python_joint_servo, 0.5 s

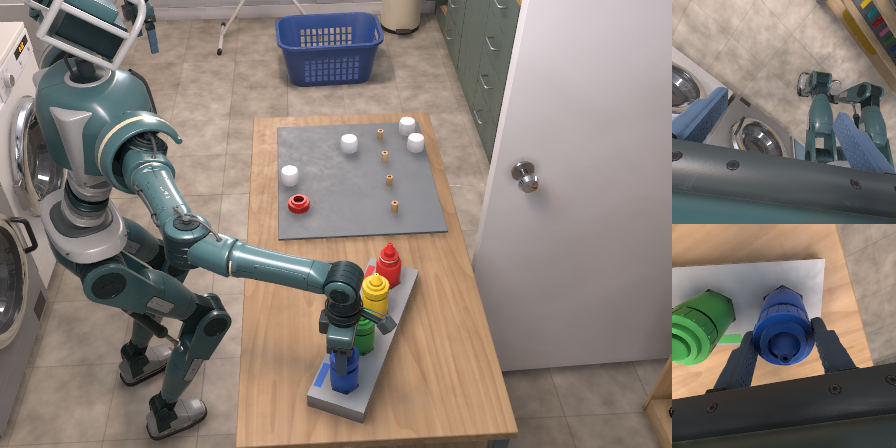R joints 69 100 -75 52 -84 87 -4, 203 -775 928, 0 -1 -100, -69 -72 1, 55. L joints 132 87 -99 126 -68 115 -137, 286 367 1076, 1 0 -100, 0 -100 0, 110. Torso joints 353. Base. Camera -250 -1434 2017, 40 61 -68, 83 -55 0
right.servo_j([1.202, 1.753, -1.315, 0.911, -1.461, 1.517, -0.073])
right.gripper.move(0.055)
left.servo_j([2.308, 1.523, -1.725, 2.196, -1.180, 2.007, -2.382])
left.gripper.move(0.110)
torso.move(0.353)
base.move(0.000, 0.000, 0.000)

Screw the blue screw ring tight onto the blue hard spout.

right.servo_j([1.128, 1.758, -1.281, 0.912, -1.416, 1.493, 0.960])
right.gripper.move(0.045)
left.servo_j([2.308, 1.520, -1.724, 2.195, -1.179, 2.007, -2.380])
